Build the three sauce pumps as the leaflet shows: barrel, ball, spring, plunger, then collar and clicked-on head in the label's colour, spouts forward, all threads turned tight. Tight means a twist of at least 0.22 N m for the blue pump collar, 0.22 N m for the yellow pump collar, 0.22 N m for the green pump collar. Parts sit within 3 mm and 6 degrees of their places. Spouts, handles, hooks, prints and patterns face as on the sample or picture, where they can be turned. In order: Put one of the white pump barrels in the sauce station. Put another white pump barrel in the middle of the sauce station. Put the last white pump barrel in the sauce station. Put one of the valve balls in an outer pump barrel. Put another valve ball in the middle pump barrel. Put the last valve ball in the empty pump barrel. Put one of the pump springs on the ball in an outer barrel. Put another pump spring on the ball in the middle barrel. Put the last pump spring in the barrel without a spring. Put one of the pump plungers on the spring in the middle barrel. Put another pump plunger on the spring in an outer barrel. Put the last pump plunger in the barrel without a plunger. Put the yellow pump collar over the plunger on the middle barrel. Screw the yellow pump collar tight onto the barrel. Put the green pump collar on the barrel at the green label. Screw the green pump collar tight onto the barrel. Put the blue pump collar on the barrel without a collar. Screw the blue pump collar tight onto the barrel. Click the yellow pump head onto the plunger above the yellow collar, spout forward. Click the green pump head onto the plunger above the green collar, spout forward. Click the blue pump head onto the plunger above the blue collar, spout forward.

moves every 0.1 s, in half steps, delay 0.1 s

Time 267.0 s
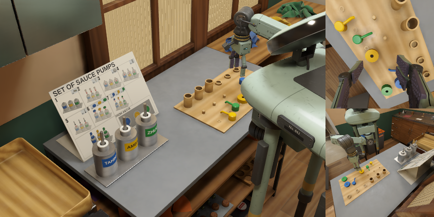C537 R577718610500600500468500595070e649683562

hold
R506516496
R513534491
R523558486
R529572482
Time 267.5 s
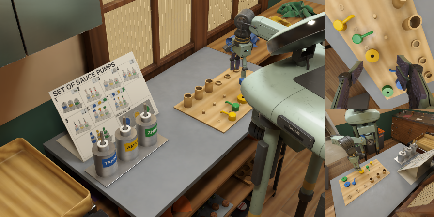C537 R579722609500600500468500595070e652687561

R529582480
R527576482
R519562487
R513544493
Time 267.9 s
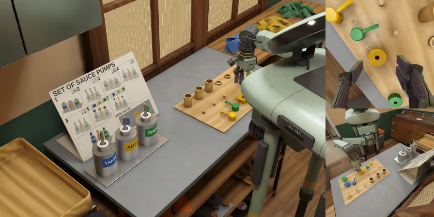C537 R585739605500600500468500595070e659696556

R506524496
hold
hold
hold
